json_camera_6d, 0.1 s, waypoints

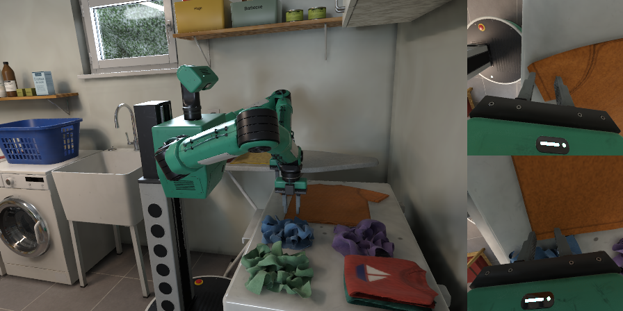R 215 201 1181, 7 96 26, 95 2 -31, 34. L 225 129 1448, 6 96 27, 95 3 -31, 36. Base. Camera 551, -6 -96 -26
{"right": {"position": [0.215, 0.201, 1.181], "rotation": [0.306, -0.273, 0.912, 0.950, 0.016, -0.313], "gripper": 0.034}, "left": {"position": [0.225, 0.129, 1.448], "rotation": [0.307, -0.271, 0.912, 0.950, 0.031, -0.311], "gripper": 0.036}, "base": [0.000, 0.000, 0.000]}

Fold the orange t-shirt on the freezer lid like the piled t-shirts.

{"right": {"position": [0.215, 0.215, 1.184], "rotation": [0.312, -0.269, 0.911, 0.948, 0.022, -0.318], "gripper": 0.034}, "left": {"position": [0.227, 0.144, 1.453], "rotation": [0.301, -0.269, 0.915, 0.952, 0.024, -0.306], "gripper": 0.036}, "base": [0.000, 0.000, 0.000]}
